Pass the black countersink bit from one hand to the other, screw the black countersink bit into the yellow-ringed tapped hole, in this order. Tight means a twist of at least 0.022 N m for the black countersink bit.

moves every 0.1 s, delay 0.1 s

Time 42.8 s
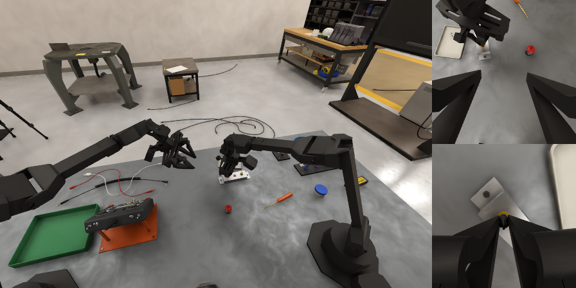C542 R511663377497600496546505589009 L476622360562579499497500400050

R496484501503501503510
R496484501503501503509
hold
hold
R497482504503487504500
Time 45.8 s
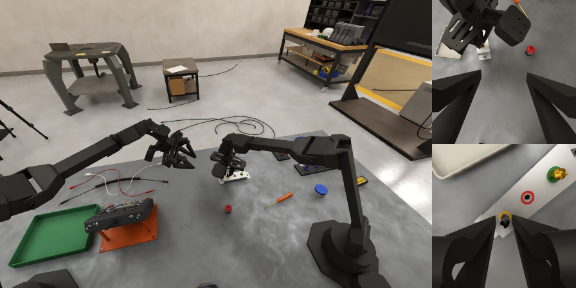C542 R510662376497600496598502479018 L476622360562579499497500400050

R500484504505433505500
R500484504505433506500
R500483504505445505500
R499483504504466505500
hold
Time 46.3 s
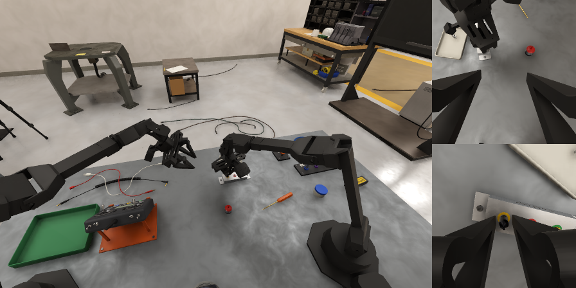C542 R511662377497600496583505556018 L476622360562579499497500400050

hold
R498484504503500503482
hold
hold
R498484504
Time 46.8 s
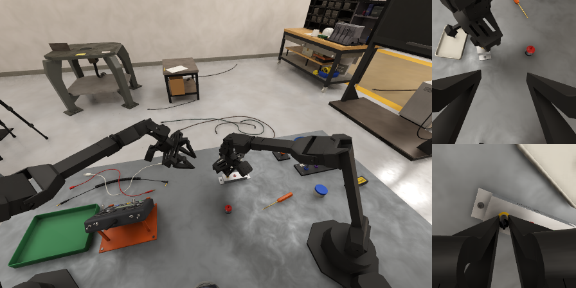C542 R511662377497600496582505557009 L476622360562579499497500400050

R498484504503504503500
R497484503502523502500
R497485502501545502500
R496489501500562500500
R495493501499567499500
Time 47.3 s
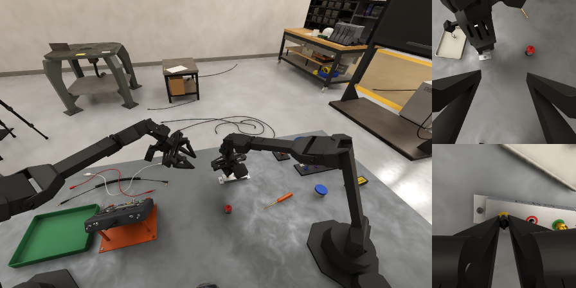C542 R510662377496600496598504517009 L476622360562579499497500400050

R495493502499568499500
R495493502498568499500
R495493502498568499500
R495493503498568499500
R496493504499568499500
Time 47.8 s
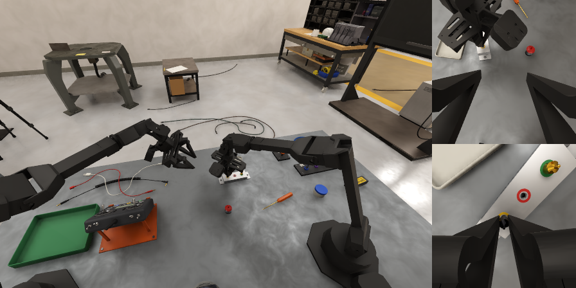C542 R510662377497600496565499424009 L476622360562579499497500400050

R496493505499568499500
R497494505499569499500
R497494505499569499500
R497494505499569499500
R497493505499568499500
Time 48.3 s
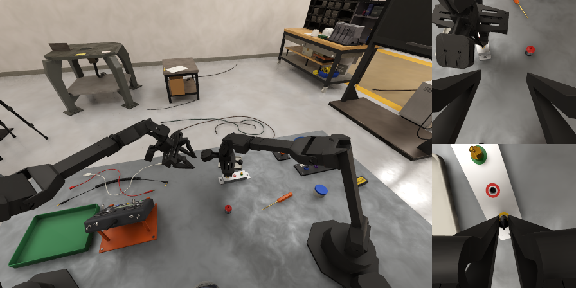C542 R510662377497600496458495409009 L476622360562579499497501400050

R498492505499568499500
R499491504499568500500
R498488504499569501500
R498484505499569501500
R498484505500569501500
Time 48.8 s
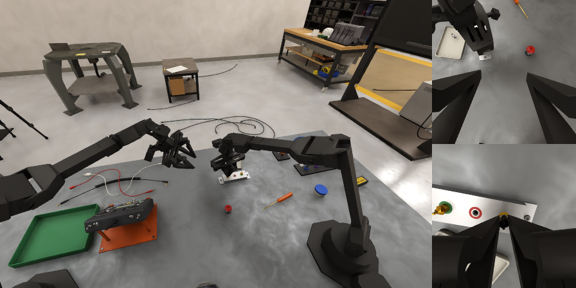C542 R510662377497600496402496479009 L476622360562579499497501400050

R498484504500568501500
R498484504500568501500
R498484504500568501500
R498484503500569501500
R497484502500569501500
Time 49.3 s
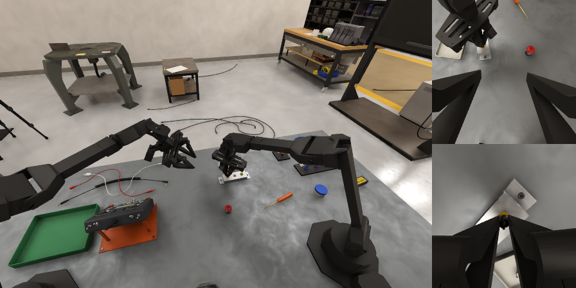C542 R511662377497600495440502580009 L476622360562579499497501400050

R497484502500568501500
R497484501500568501500
R496484501500568501500
R496484501500564501500
R496484501501545502500
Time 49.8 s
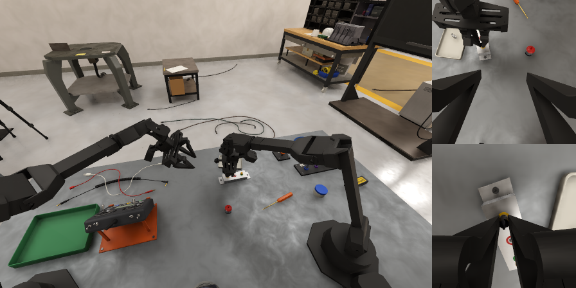C542 R511663377497600496535505593009 L476622360562579499497501400050

hold
hold
hold
R496484502503501503510
R496484502503501503509
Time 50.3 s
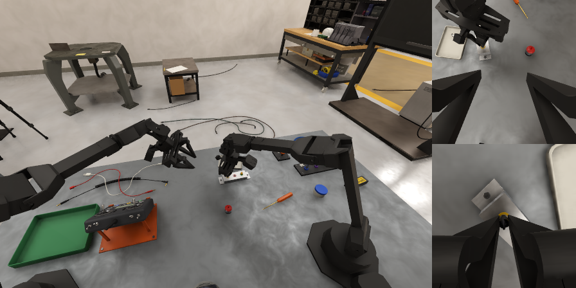C542 R511663377497600496546505589015 L476622360562579499497501400050

hold
hold
R497484503503487504500
R497484504504464504500
R497486504505443505500
R498491504504434504500
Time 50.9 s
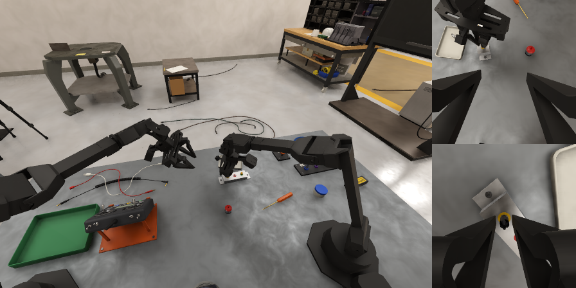C542 R511663377497600496524505597018 L476622360562579499497501400050

R497493505504432504500
R497493505504432504500
R496493505504432504500
R496494504504432504500
R496493504504432504500
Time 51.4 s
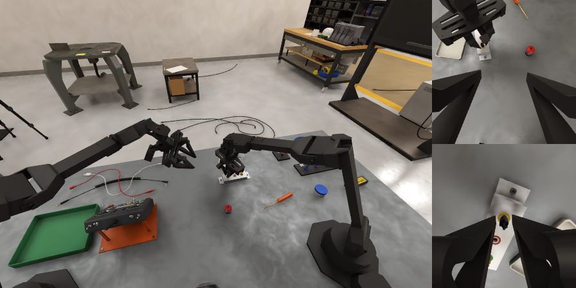C542 R510662377497600496422500563018 L476622360562579499497501400050

R495493503504432504500
R495493503504432504500
R495494502504432503500
R495494502504431503500
R496493501504431503500
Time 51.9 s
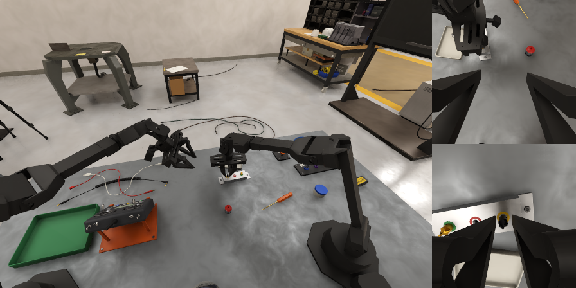C542 R510662377497600496403496476018 L476622360562579499497501400050

R496492501504431504500
R496490501504432504500
R496488501505432504500
R496484501506432505500
R496483501506431505500
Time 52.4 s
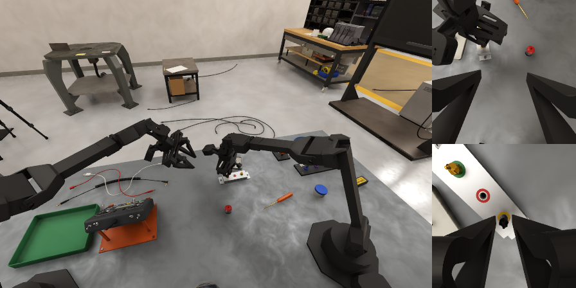C542 R510663377497600496471495404018 L476622360562579499497501400050

R497483501506431505500
R497483501506431505500
R497483501506432505500
R497483501506432505500
R497483501506432505500
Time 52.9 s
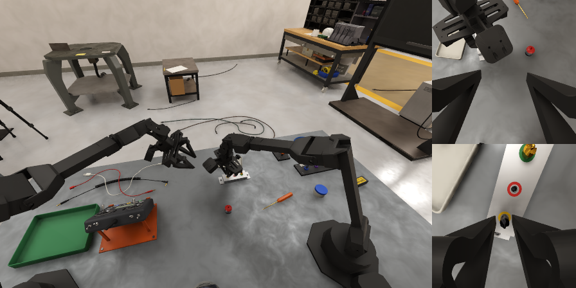C542 R510663377497600496568499426018 L476622360562579499497501400050

R498483502506432505500
R498483503506432505500
R499483503505432505500
R499484504505432505500
R499484504505444505500
